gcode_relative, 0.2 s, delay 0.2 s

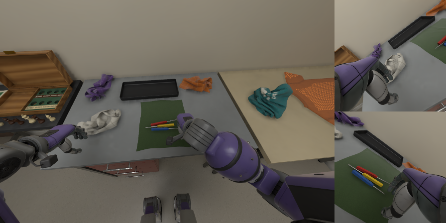R 362 -88 870, 1 0 -100, 100 0 1, 42, tips 15 15 124, 21 72 126, 4 72 125, -12 73 122. L 319 314 918, 0 0 -100, -100 0 0, 37, tips 15 -21 124, 21 -72 126, 4 -72 125, -12 -73 122. Base. Head -5 55. Camera 143 -6 1341, 57 -5 -82, -9 -100 0

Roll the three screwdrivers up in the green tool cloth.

T1 G91 G1 X0.0 Y0.0 Z0.0 A0.0 B0.0 C0.0 S33.1
T1 M100 (thumb) 0.0 5.1 0.0
T1 M100 (middle) 0.0 -1.2 0.0
T2 G91 G1 X1.0 Y-0.2 Z-1.0 A0.0 B0.0 C0.0 S31.8
T2 M100 (thumb) 0.1 1.0 0.0
